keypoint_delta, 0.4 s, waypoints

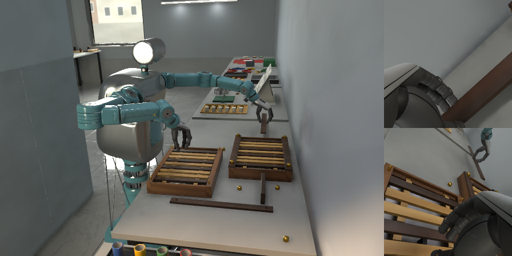R -66 547 1342, 0 100 0, 66 0 75, 25, tips 15 27 124, 24 66 125, 6 66 125. L 405 610 1855, 0 100 0, -98 0 21, 25, tips 15 -27 124, 24 -67 126, 7 -67 126. Base. Camera 686, -1 33 95, 100 4 0

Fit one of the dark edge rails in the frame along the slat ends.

R500500500503500503497500497t500500500i500499500m500500500 L368459410515501499485501500t501484496i499508498m500508497 B500500500
